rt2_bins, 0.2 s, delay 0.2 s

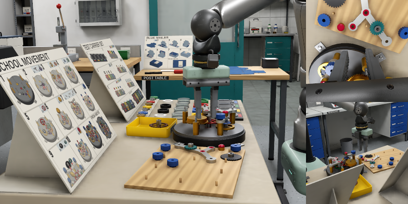R 402 319 98, 0 -1 -100, 97 26 0, 27. Base. Camera 411 1383 337, 12 -97 -19, -99 -12 -2

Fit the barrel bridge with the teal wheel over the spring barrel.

0 128 150 114 128 127 135 192 128 128 128
